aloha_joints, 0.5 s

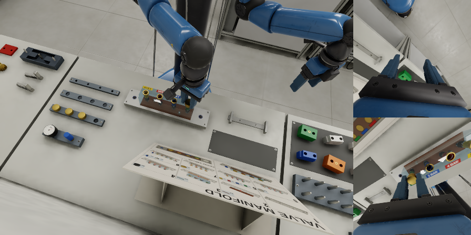R joints -44 24 79 0 -102 -116, 435 133 952, 0 0 -100, -34 -94 0, 24. L joints 59 -3 117 0 -114 -24, 249 494 966, 0 0 -100, -57 82 0, 64. Torso joints 796. Base. Camera 783 180 1534, -43 -11 -90, -30 95 3
[1.026, -0.049, 2.034, 0.000, -1.985, -0.416, 0.68, -0.776, 0.410, 1.379, -0.001, -1.787, -2.018, 0.26, 0.796, 0.000, 0.000, 0.000]

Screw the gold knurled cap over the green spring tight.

[1.027, -0.049, 2.034, 0.001, -1.985, -0.416, 0.68, -0.778, 0.412, 1.378, -0.004, -1.790, -0.913, 0.00, 0.796, 0.000, 0.000, 0.000]
